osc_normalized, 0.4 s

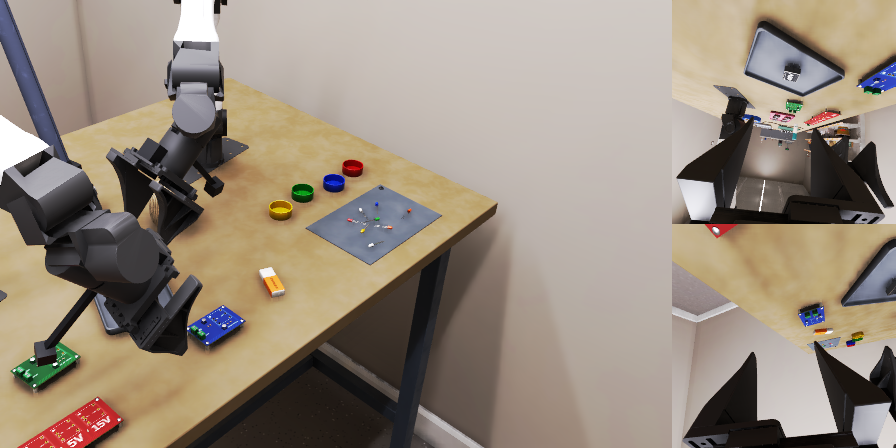R 411 -197 951, 27 65 -71, -93 38 -1, 75. L 253 -61 961, -14 -74 -66, 98 -18 0, 75. Camera 912 -683 1600, -40 72 -57, 85 52 7

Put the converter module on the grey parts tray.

done
